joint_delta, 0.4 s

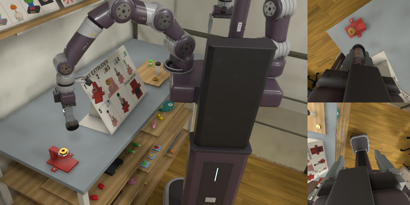R joints -30 8 6 112 0 55 29, 348 -23 391, 0 0 -100, 0 -100 0, 94. L joints 119 40 20 77 1 39 -3, -170 613 215, -2 6 -100, 90 45 1, 32. Torso joints 816. Base. Camera -1042 259 909, 82 2 -57, 5 -100 3

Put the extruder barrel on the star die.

R501500500500499500500500 L535654462347492488527491 B500500500
